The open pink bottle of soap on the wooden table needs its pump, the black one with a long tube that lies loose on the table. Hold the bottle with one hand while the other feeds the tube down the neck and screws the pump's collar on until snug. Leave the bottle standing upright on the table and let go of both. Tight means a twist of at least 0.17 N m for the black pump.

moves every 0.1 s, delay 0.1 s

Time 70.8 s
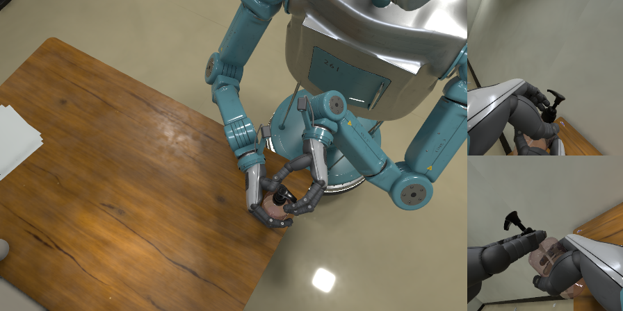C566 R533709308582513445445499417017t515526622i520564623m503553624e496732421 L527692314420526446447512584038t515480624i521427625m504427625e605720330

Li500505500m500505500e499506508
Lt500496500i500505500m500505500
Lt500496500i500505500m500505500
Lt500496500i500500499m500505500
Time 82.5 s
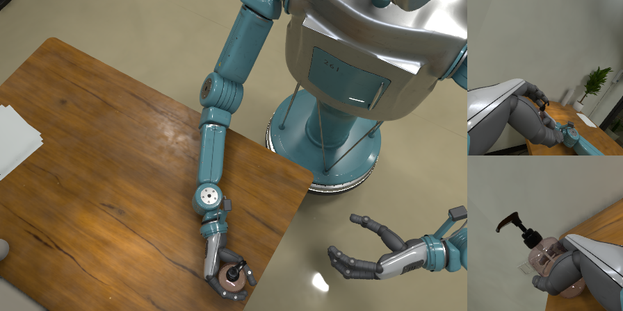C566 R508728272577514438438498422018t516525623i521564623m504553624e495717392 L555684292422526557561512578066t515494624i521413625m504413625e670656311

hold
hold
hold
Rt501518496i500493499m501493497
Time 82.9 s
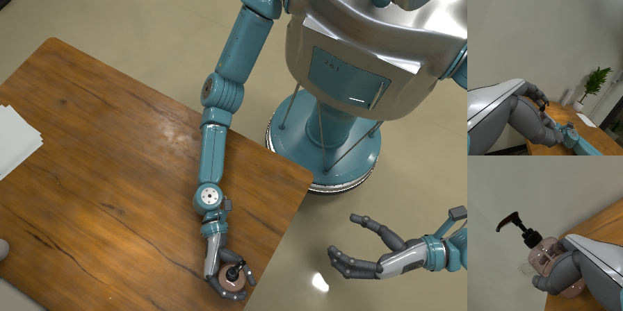C566 R508728272577513437437498422018t517525623i521564623m504553624e495717392 L555684292422526557561512578066t515494624i521413625m504413625e670656311

Rt500506499i500498500m500498499
Rt500499500i500501500m500501500
R500501500t500499500i500501500m500501500
Rt500499500i500501500m500502500
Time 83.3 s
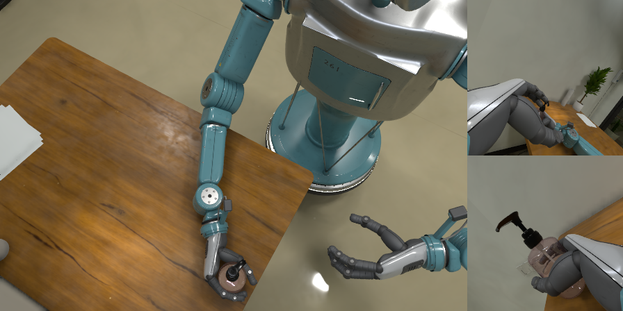C566 R508728272577514437437498422024t517522623i521566624m504554625e495717392 L555684292422526557561512578066t515494624i521413625m504413625e670656311

R499501501i500501500m500502500
R499500501t499497500i500505500m500507500
R498500502t498490501i500514501m500518500
R497500502t498482501i499523501m500529500
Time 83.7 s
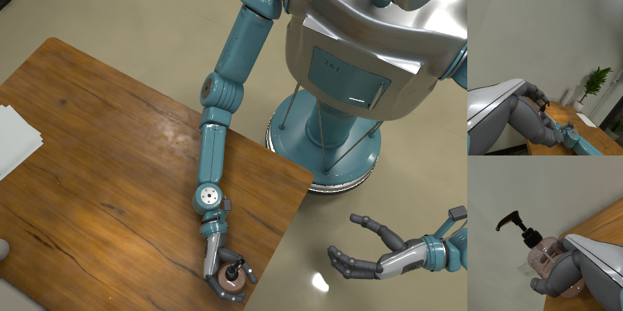C566 R508728273577514438437498422031t517519623i521571624m504559625e495717392 L555684292422526557561512578066t515494624i521413625m504413625e670656311

R497500502t498477500i499527500m500523501
R497499502t500481500i500520500m500523500
R497499502m500516500
R497499502t500497500i500501500
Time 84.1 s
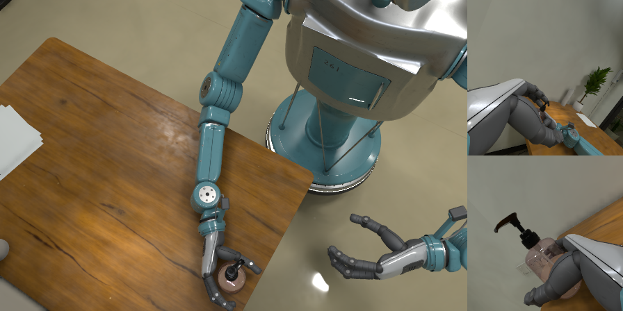C566 R507728274577514437437498422084t515495624i521600625m504589626e494717393 L555684292422526557561512578066t515494624i521413625m504413625e670656311

R497500503t500502500i500497500
R497500503t500503500
R497500502
R497500502
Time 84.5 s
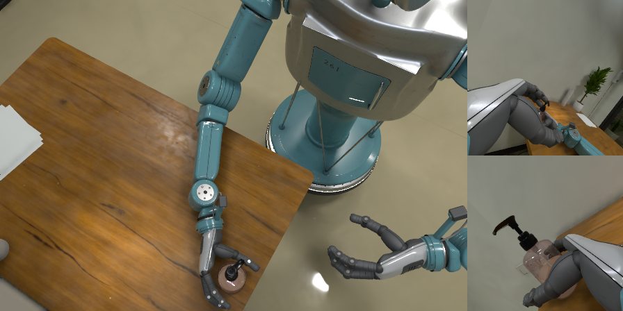C566 R505728275577514437437498422087t515496624i521598625m504597625e493718395 L555684292422526557561512578066t515494624i521413625m504413625e670656311

R497500503
R496500503e493498503
R494500504e493498504
R491499506
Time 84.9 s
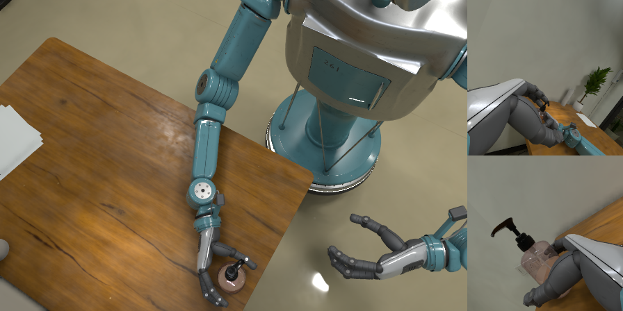C566 R504728276577514437437498422086t515496624i521597625m504597625e492718396 L555684292422526557561512578066t515494624i521413625m504413625e670656311

R489500509
R483499514
R478495518
R474489520
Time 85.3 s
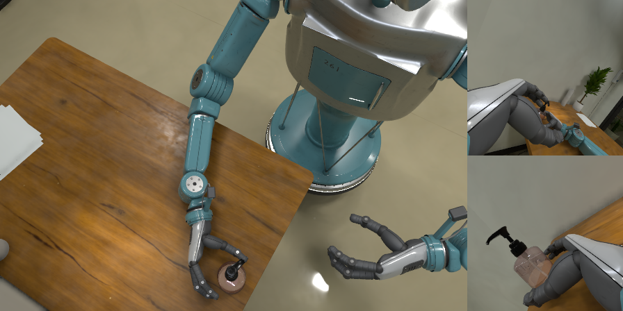C566 R498728281577514437437498422086t515496624i521597625m504597625e488718400 L555684292422526557561512578066t515494624i521413625m504413625e670656311

R474484520
R478484518
R483486515
R488491510
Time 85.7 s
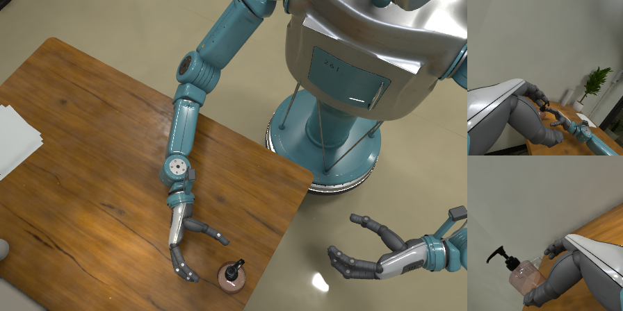C566 R488722289577514437437498422086t515496624i521597625m504597625e480716408 L555684292422526557561512578066t515494624i521413625m504413625e670656311

R493494505
R496498502
hold
R500500500
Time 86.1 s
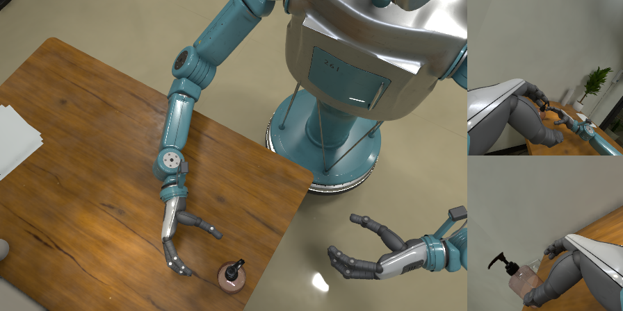C566 R485719291577514437437498422086t515496624i521597625m504597625e477715411 L555684292422526557561512578066t515494624i521413625m504413625e670656311

hold
hold
hold
hold
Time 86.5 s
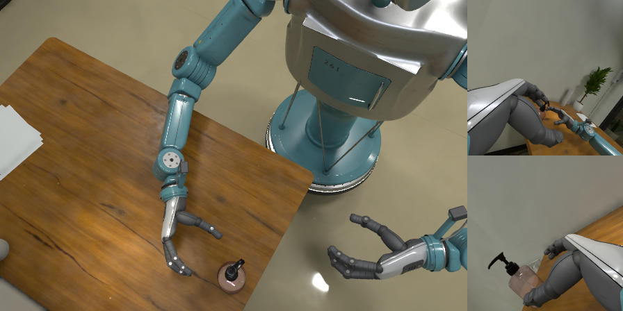C566 R485719291577514437437498422086t515496624i521597625m504597625e477715411 L555684292422526557561512578066t515494624i521413625m504413625e670656311

hold
hold
hold
hold
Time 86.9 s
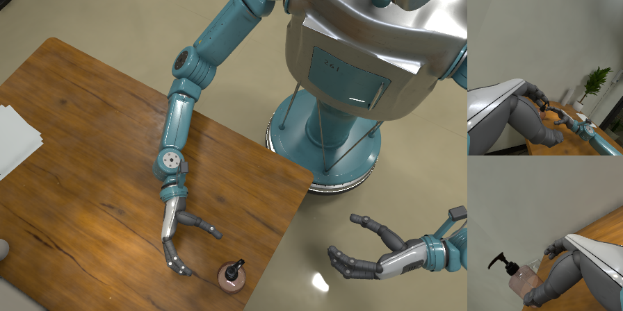C566 R485719291577514437437498422086t515496624i521597625m504597625e477715411 L555684292422526557561512578066t515494624i521413625m504413625e670656311

done
